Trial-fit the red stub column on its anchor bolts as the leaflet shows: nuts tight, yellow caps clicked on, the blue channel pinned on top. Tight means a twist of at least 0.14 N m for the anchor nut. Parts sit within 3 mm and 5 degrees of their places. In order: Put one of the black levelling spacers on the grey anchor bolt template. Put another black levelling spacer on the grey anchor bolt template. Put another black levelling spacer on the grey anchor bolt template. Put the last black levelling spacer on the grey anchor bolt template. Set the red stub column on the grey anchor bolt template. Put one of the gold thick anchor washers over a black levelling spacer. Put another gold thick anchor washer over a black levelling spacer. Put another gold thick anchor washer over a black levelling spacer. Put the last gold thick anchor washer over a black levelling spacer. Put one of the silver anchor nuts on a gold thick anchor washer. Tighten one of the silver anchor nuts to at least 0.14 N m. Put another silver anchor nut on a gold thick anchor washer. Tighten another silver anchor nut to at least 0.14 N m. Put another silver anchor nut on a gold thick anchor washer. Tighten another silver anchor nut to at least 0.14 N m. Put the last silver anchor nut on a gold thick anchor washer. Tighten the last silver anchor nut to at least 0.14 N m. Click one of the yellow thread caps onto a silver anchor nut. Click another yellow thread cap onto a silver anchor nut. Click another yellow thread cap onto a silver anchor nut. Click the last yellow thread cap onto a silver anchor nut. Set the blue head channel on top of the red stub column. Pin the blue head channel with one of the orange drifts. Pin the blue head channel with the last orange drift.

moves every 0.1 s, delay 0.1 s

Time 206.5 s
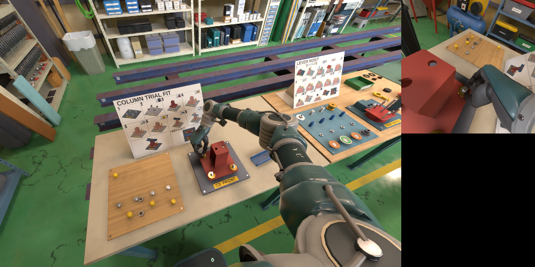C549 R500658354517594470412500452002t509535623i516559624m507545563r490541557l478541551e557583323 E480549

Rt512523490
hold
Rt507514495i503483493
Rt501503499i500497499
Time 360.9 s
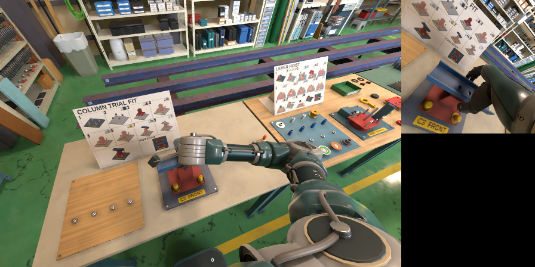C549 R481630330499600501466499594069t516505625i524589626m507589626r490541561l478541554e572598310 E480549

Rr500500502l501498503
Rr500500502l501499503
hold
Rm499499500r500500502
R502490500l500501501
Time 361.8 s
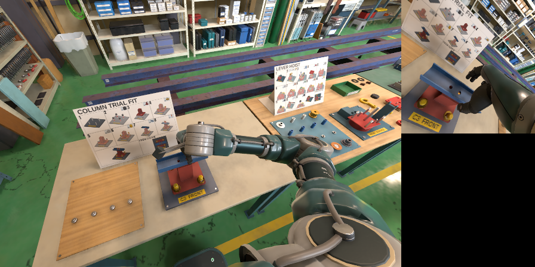C549 R487620332499600501461499592068t515505625i523588626m506588626r490541566l478539559e576593311 E480549

R516496503500496500500
hold
hold
hold
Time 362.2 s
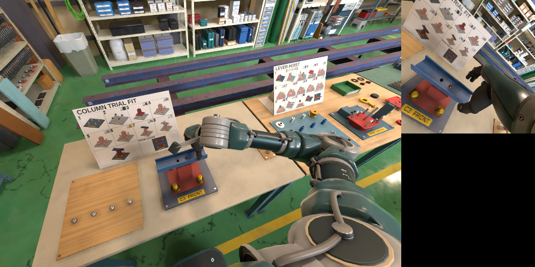C549 R492618334499600501456499590068t515505625i523588626m506588626r490541566l478539559e585587307 E480549

R500499499
hold
Rt500498500i499503500m500495498
Rt500493500i497509500m499480490
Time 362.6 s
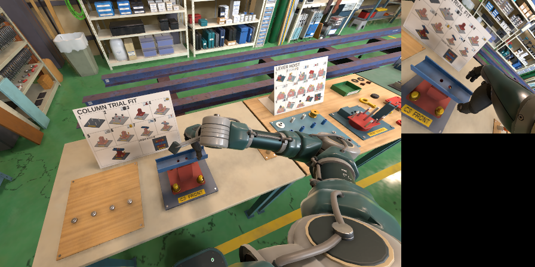C549 R492618334499600501456499590068t515505625i523588626m506588626r490541566l478539559e585587307 E480549

Rt500487499i494513499m499461470
Rt501486498i494512498m500463456
Rt500490498i495508498m501479462
Rm501494483
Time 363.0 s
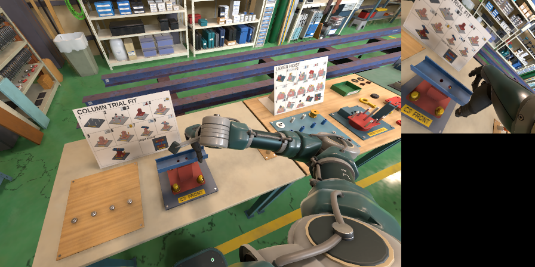C549 R492618334499600501456499590068t515491624i517602624m505546587r490541566l478539559e585587307 E480549

Rt500498500m501499494
Rm500500497
hold
hold
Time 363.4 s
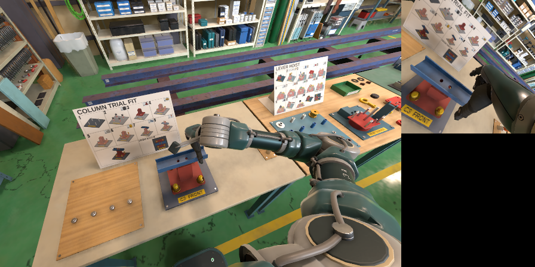C549 R492618334499600501456499590072t515488623i515605624m506544575r490541566l478539559e585587307 E480549

hold
R515497509500497500500t500503501i500491502e520484491
R531494520501494499500t500508502i500485502e536471482
R543495525501492499500t500511501i500484501
R546499525501490499500t500512500i500488500
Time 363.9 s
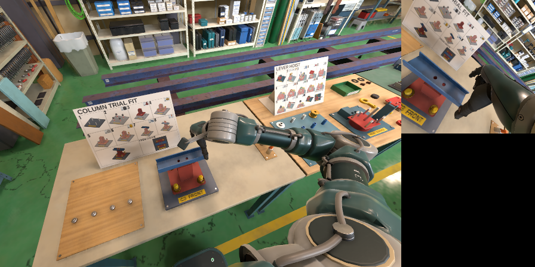C549 R499617338500600501452499588064t515491624i515596625m506544575r490541566l478539559e593581303 E480549

R547501524501488499500t500510500i500489500
R546502522501487498500t500510500i500488500
R547504519501486498500t500512500i500488500
R549504518501486499500t500510500i500489500
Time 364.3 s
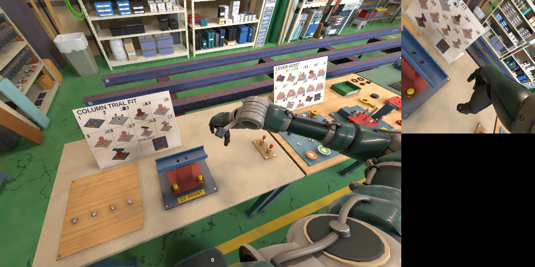C549 R519618349502600502438499578042t515505625i515580626m506544575r490541566l478539559e607567291 E480549

R551505517501486500500t500509500i500495500
R551506515501485500500t500509500i500496500
R550508514500485500500t500506500i500499500
R550509512500485500500t501506499i501489498m500500499r500500499
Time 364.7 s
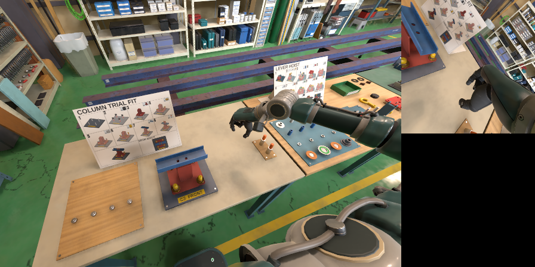C549 R541620358502600504422499563025t515518625i515571626m506543574r490541566l478539559e613556282 E480549

R550511510499485500500t500501500i500499500m501500500
R550512508499486500500t500504499i500497499m501500500
R549515507499487500500t500502500i499504501m500500501
R548518505498488500500
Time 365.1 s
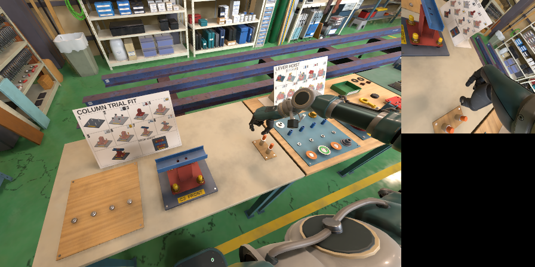C549 R563625363501600503411499545018t515522624i516567625m507543574r490541566l478539559e614554280 E480549

R545523503498489500500
R542528501499490500500
R530534500499492500500
R518535499499494500500
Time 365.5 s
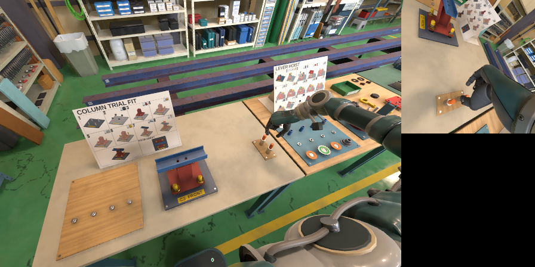C549 R583636365499600501405499530017t516524624i515569626m506543575r490541566l478539559e612561283 E480549

R507523498
hold
R499499498
hold
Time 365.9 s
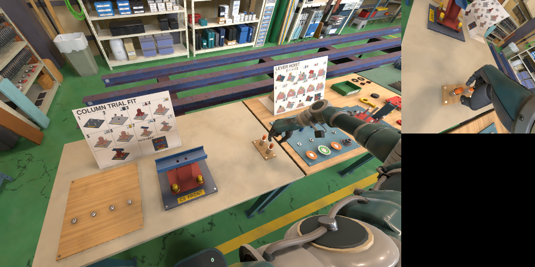C549 R588646365499600500403499525017t516524624i515569626m506543575r490541566l478539559e609567286 E480549

hold
hold
R499498499
R499498499
hold
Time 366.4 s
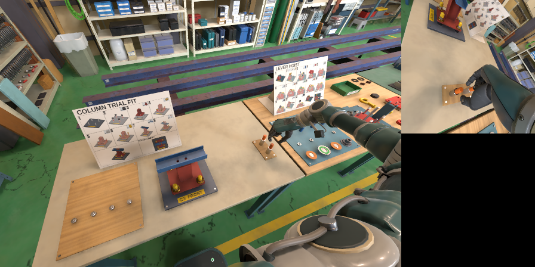C549 R588646365499600500403499525017t516524624i515569626m506543575r490541566l478539559e609567287 E480549

hold
R497507497
R495514496501500499500
R496516496
R498513497
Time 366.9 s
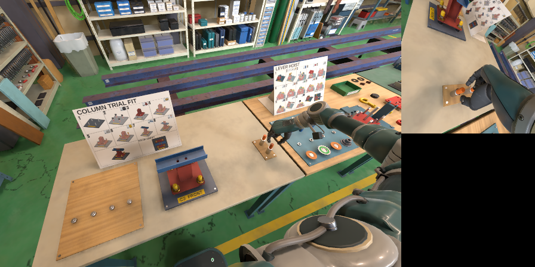C549 R588649365499600500403499525017t516524624i515569626m506543575r490541566l478539559e609568287 E480549

R499510498
R499507499e496505506
R499504499
hold
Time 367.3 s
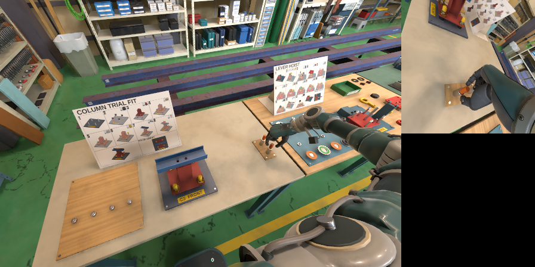C549 R587654364500600500403500525017t516524624i515569626m506543575r490541566l478539559e608570288 E480549

hold
R499499498
hold
hold
R499499498
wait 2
Rt500502500i500496500
Rt499505500i500494500
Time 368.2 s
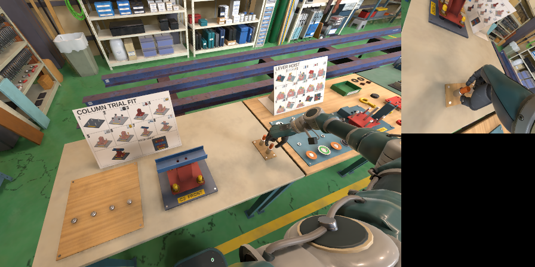C549 R587654364500600500403500525017t516524624i515569626m506543575r490541566l478539559e608570288 E480549

Ri500494499
Rt499504500i500493499
Rt500504500i500494500
Rt500504500
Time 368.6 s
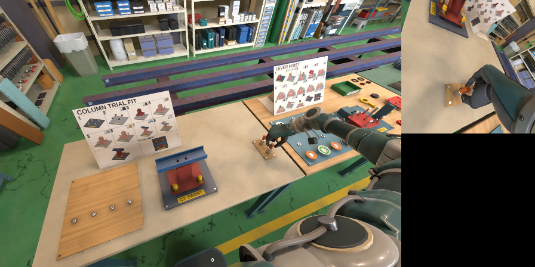C549 R587654364500600500403500525008t515530624i515561625m506543575r490541566l478539559e608570288 E480549

Rt500504500i500501500
Rt500501500i500497499
R500499498t501506498i502490497m500500498r500500499l500500499
Rt502512496i503483495m500500497r500500497l501500497
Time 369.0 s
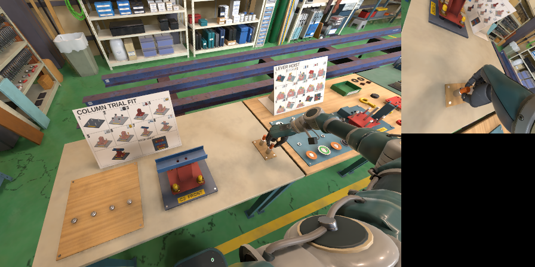C549 R587654364500600500403500525005t515532625i515560626m506544575r490541566l478539559e608570288 E480549

Rt502516494i503482493m500500497
Rm500500497r500500497l501501497
Rt502516495i503482493m500500497r500500497l501501498
Rm500500497l500500498
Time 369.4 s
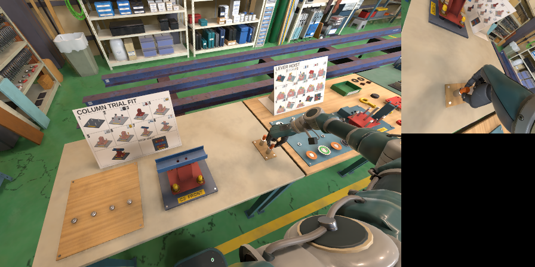C549 R587654364500600500403500525003t515533624i516558625m506544571r490541562l479540556e608570288 E480549

Rm500500497r500500497l500500498
R499497498
R499492498m500500497r500501497l500501498
R500484498
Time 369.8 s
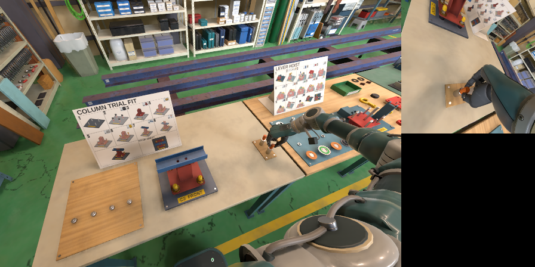C549 R587654364500600500403500525003t515532624i516557625m506544568r490540559l479540553e608570288 E480549

R500474498m500500497r500501498l500501498
R498466498
R491460496500499500500t502517495i503483494m500501497r500501499l500501499
R481458493
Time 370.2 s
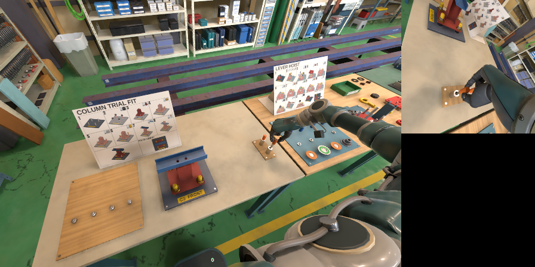C549 R587642364500600501403500525003t515532624i516557625m507544565r490542557l478541551e610565285 E480549

R469462489500498500500
R460469486500497500500
R455474485500496500500
R454476485500496501500
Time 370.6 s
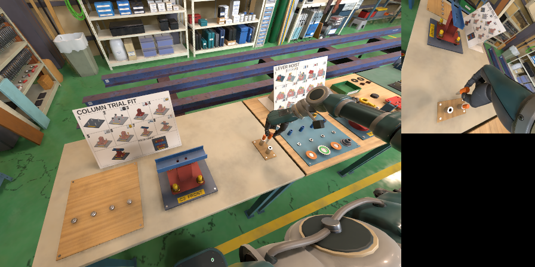C549 R573627360500600501402500521004t515532624i516557626m507545563r490542557l478542551e613556281 E480549

R454477485500496501500
R454478485500496500500
R453479484500496500500
R453479484500495501500
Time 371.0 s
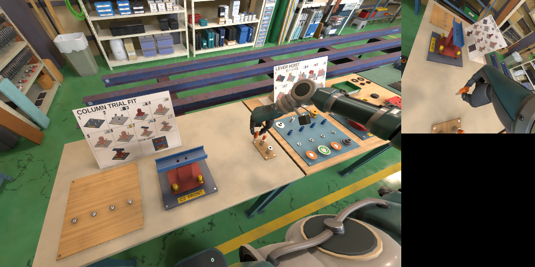C549 R553618353500600501401500515003t515533624i516557626m507545563r490542557l478542551e614555281 E480549

R453480484500495501500
R452481484500495500500
R452481484499495500500
R452481484499495501500e487513521
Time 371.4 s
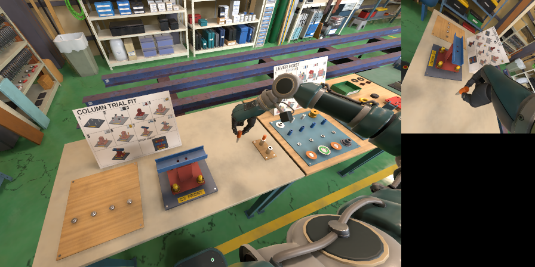C549 R533609347500600501400500508003t515533624i516557626m507545563r490542557l478542551e611560285 E480549

R452482484500495501500
R452482483501495500500
R452484483500495500500
R452484483500495500500
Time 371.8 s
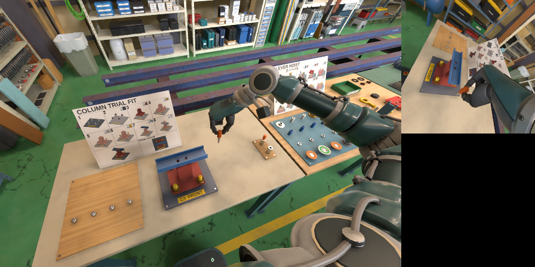C549 R513601340500600501400500500003t515533624i516557626m507545563r490542557l478542551e604566296 E480549

R451485483500496500500
R451486484500496501500
R451488483500496501500
R452491483500497500500
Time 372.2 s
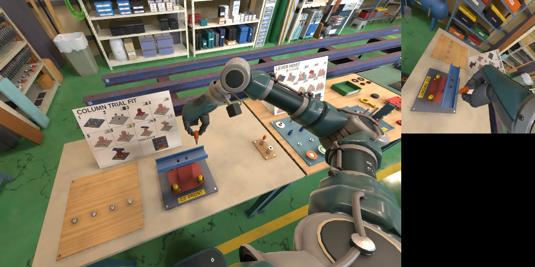C549 R492595334499600501400500494003t515533624i516557626m507545563r490542557l478542551e590572309 E480549

R459501485500498500500
R469510489
R484509493500499501500
hold
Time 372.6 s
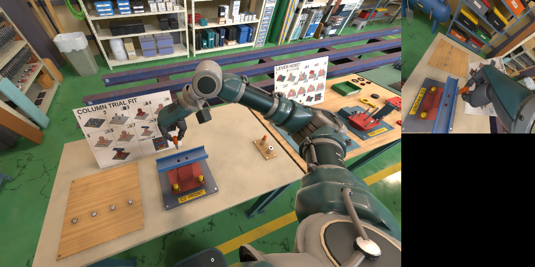C549 R477597328500600500400500491003t515533624i516557626m507545563r490542557l478542551e577575318 E480549

hold
R499499498
R498501499
R498507501499500499500e502500499
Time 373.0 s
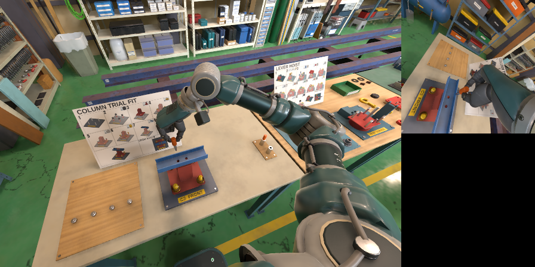C549 R476597328499600500400499490003t515533624i516557626m507545563r490542557l478542551e575576318 E480549

R499515501498500500500
R499522501
R500527499
R500526498
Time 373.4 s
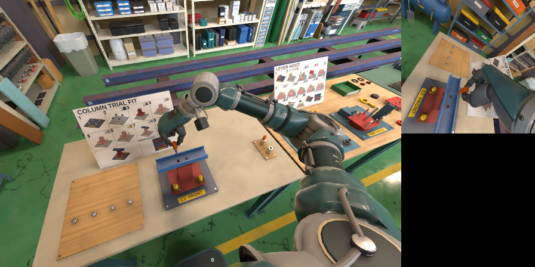C549 R476605329499600498400499490003t515533624i516557626m507545563r490542557l478542551e576578317 E480549

R499522498
R499517499
R499512499
R500508498
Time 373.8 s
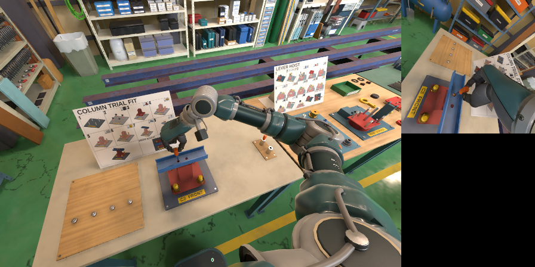C549 R476614329499600498400499491003t515533624i516557626m507545563r490542557l478542551e577582315 E480549

R500505498
R499504498
R499503499
R499502499
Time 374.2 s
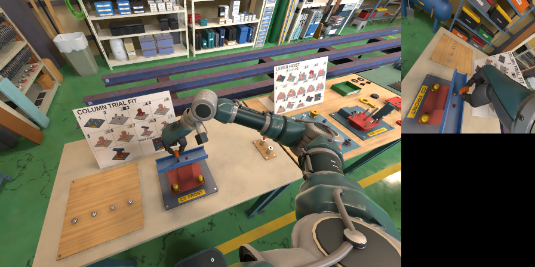C549 R476616329499600498400499490003t515533624i516557626m507545563r490542557l478542551e577584314 E480549

hold
hold
R499499498500500499500
hold
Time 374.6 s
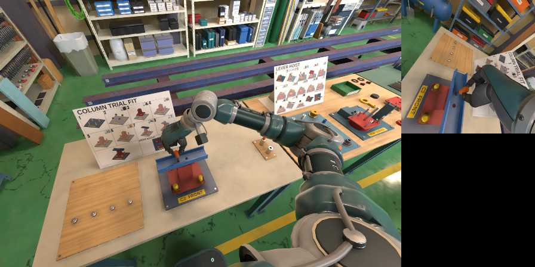C549 R476617329499600498400499491003t515533624i516557626m507545563r490542557l478542551e577584314 E480549

hold
R500503499
R500508499t503517494i503484493r499501499
R500511498
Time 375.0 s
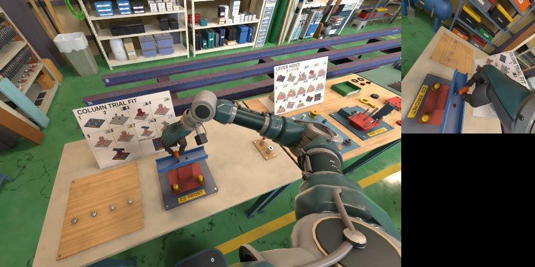C549 R476618329500600498400500490003t515533624i516557626m507545563r490542556l478542551e577584314 E480549

R499511498
R499511499
R499511499
R499509498
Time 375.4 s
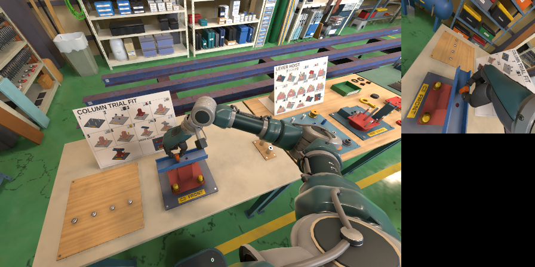C549 R476623329500600498400500491003t516533624i517557626m507545563r489543556l478542551e577586313 E480549

R499507498
R500505498
R500503498
R499502498
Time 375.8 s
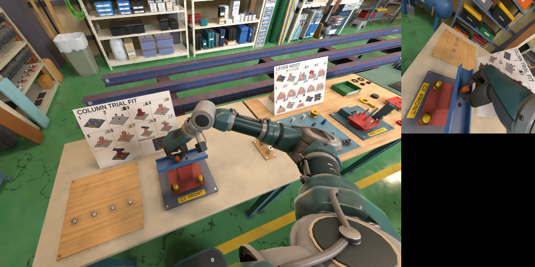C549 R476626329500600498400500490003t516534624i517557626m507545563r489543556l478542551e578587312 E480549

hold
hold
Rt502512496i501488495
Rt501504499i500496499
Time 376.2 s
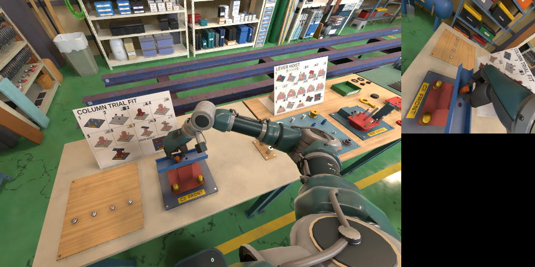C549 R476626329500600498400500491003t515533624i517557625m507545563r489543556l478542551e577588312 E480549

Rt500499500i500501500
Rt500499500
Rt500498500i500502500
Ri500502500
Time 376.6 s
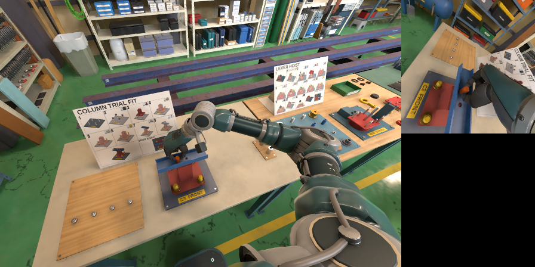C549 R476627329500600498400500490006t515531624i517559626m507545563r489543556l478542551e577588312 E480549

R500500499t501496500i500506500m500500502r500499501l500499501
Ri499505500r500499502l500500503
Rt500497500m500499507r500498506l500499504
Rt499500500m500500506r500499504l501497504
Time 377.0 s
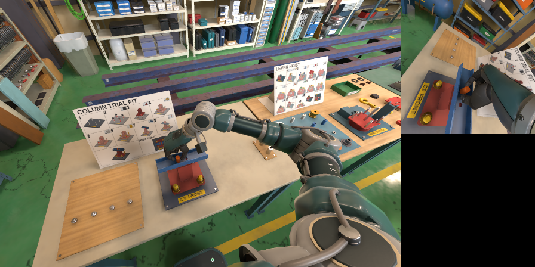C549 R476627329500600498400500490012t516527624i516564626m507545565r490542558l478541553e578588312 E480549

Ri499501500m500499507l501498505
Rt500501500m500499505r501498503
Rr501498503
Rr500499503l501500502
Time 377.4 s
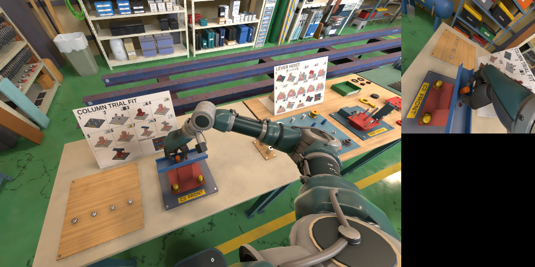C549 R476627329500600498400500491012t515528624i515566626m507543573r490540563l478539558e578588312 E480549

hold
R500497499t500497500i500502499r500501501
R503483500t500496500i500503499r500501501
R509470503500501500500i500503500r500501501
R524476510500502500500
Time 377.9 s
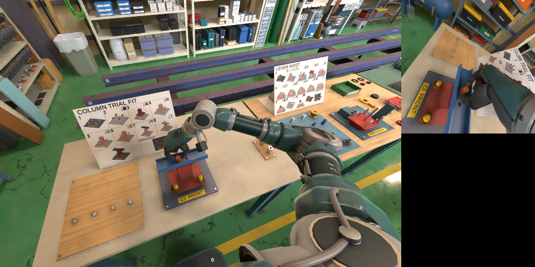C549 R477624329500600498400500491014t515526624i515567625m507543574r490540565l479539560e578586312 E480549

R539488517500503500500
R547498520500503500500e534483481
R547502520500503500500e532483480
R545504520500504500500
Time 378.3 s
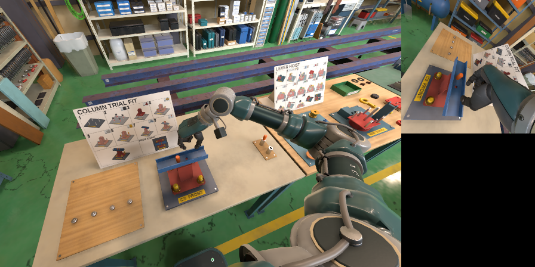C549 R491617336499600499400499494017t515524624i515569625m507543574r490540566l479539560e589579308 E480549

R545505520500504500500
R546506519500505499500
R546506520501505499500
R545507520501505500500
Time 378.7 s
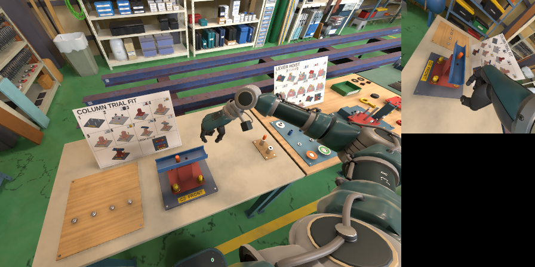C549 R511619346499600498400499501017t515524624i515569625m507543574r490540566l479539560e600573299 E480549

R545508520500505500500
R546509520500505499500
R546509519501505499500
R545509519501505499500
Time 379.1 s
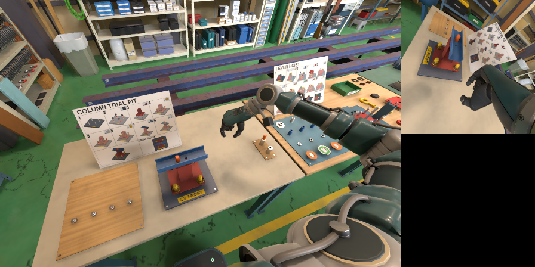C549 R531623355499600499400499508017t515524624i515569625m507543574r490540566l479539560e606569292 E480549

R545510519500505499500
R545511520500505500500
R545512520501505500500
R544513519501504499500e497503504
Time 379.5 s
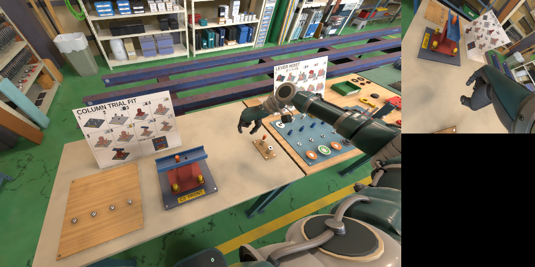C549 R552628364499600499401499516017t515524624i515569625m507543574r490540566l479539560e608568290 E480549

R544514518500504499500
R543515519500504499500
R541518517500503499500
R533523514501502500500
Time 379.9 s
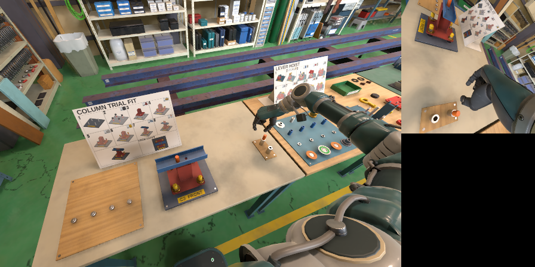C549 R571634373499600499402499522017t515524624i515569625m507543574r490540566l479539560e605570292 E480549

R523525509501502499500
R511516504
R503505500
hold
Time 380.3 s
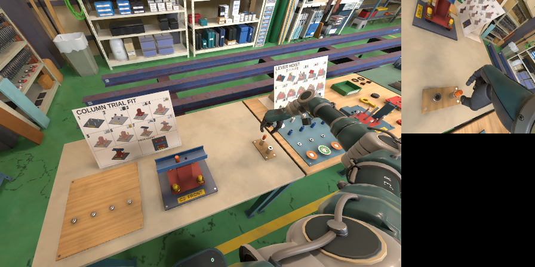C549 R582644378499600500403499525017t515524624i515569625m507543574r490540566l479539560e600576296 E480549

hold
R499506498
R498514498
R498516498
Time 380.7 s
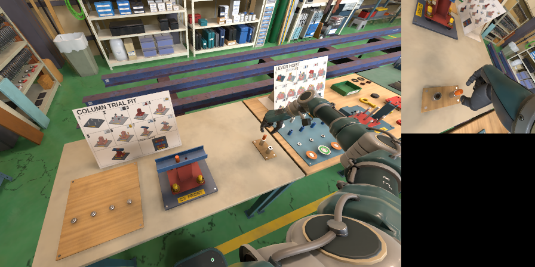C549 R582645378500600500403500525017t515524624i515569625m507543574r490540566l479539560e600577297 E480549

R499513498
R499509498
R499507498
R499503498
